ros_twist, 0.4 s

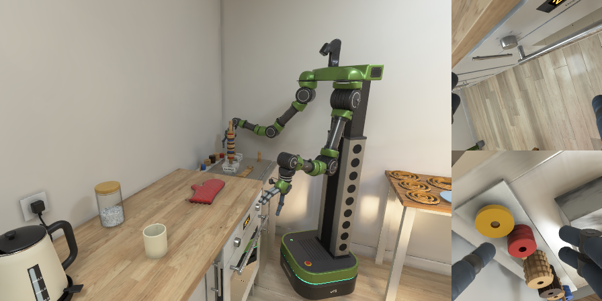R 596 -610 949, 24 32 -92, -56 82 14, 62, tips 0 -40 145, 12 39 147, -12 39 147. L 583 463 935, 61 29 -74, -66 -32 -68, 126, tips 0 75 145, 12 -74 147, -12 -74 147. Base. Camera 967 1430 1513, -17 -95 -28, -98 18 -1

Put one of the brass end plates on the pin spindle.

right_twist: {linear: {x: 0.051, y: -0.036, z: -0.048}, angular: {x: -0.22, y: -0.02, z: 0.11}}
right_gripper: {position: 0.062}
right_thumb: {thumb_x: 0.000, thumb_y: 0.000, thumb_z: 0.000}
right_index: {index_x: 0.000, index_y: 0.000, index_z: 0.000}
right_middle: {middle_x: 0.000, middle_y: 0.000, middle_z: 0.000}
left_twist: {linear: {x: 0.000, y: 0.000, z: 0.000}, angular: {x: 0.00, y: 0.00, z: 0.00}}
left_gripper: {position: 0.126}
left_thumb: {thumb_x: 0.000, thumb_y: 0.000, thumb_z: 0.000}
left_index: {index_x: 0.000, index_y: 0.000, index_z: 0.000}
left_middle: {middle_x: 0.000, middle_y: 0.000, middle_z: 0.000}
cmd_vel: {linear: {x: 0.000, y: 0.000}, angular: {z: 0.000}}
